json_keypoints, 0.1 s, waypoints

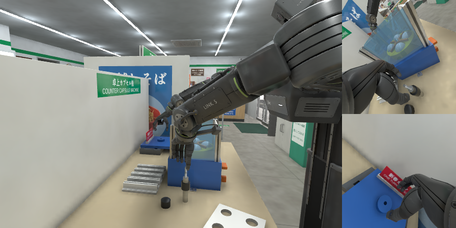R 644 -344 881, 1 0 -100, 100 0 1, 58, tips 13 4 105, 19 74 105, 5 75 105, -8 33 56, -18 33 50. L 449 184 896, 0 0 -100, -26 97 0, 44, tips 13 -11 104, 18 -68 105, 4 -68 105, -11 -68 102, -23 -70 92. Base. Camera 412 766 1142, 15 -98 -14, -99 -15 1
{"right": {"points": [642.8, -344.3, 1000.7, 604.4, -344.1, 880.5, 682.6, -344.4, 881.0], "thumb": [12.6, 3.8, 104.5], "index": [19.5, 74.4, 105.4], "middle": [4.8, 74.7, 105.4], "ring": [-8.4, 33.5, 55.5], "little": [-18.0, 32.9, 50.0]}, "left": {"points": [449.5, 183.3, 1016.3, 441.1, 214.4, 896.4, 457.7, 152.6, 896.2], "thumb": [12.5, -11.1, 104.3], "index": [17.8, -67.5, 105.1], "middle": [3.6, -67.8, 105.3], "ring": [-10.5, -67.7, 101.9], "little": [-23.1, -69.6, 91.8]}, "base": [0.0, 0.0, 0.000]}

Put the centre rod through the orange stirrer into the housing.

{"right": {"points": [644.0, -344.4, 1000.6, 604.5, -344.5, 880.7, 682.9, -344.1, 880.5], "thumb": [12.7, 3.6, 104.4], "index": [19.4, 73.9, 105.3], "middle": [4.7, 74.9, 105.4], "ring": [-8.5, 33.4, 55.5], "little": [-17.6, 32.9, 49.2]}, "left": {"points": [448.6, 182.8, 982.1, 440.2, 213.4, 862.1, 456.9, 152.3, 862.1], "thumb": [12.2, -11.3, 105.0], "index": [17.9, -67.8, 105.2], "middle": [3.6, -67.6, 105.2], "ring": [-10.7, -68.0, 102.3], "little": [-23.1, -69.8, 91.8]}, "base": [-0.2, -0.2, 0.000]}
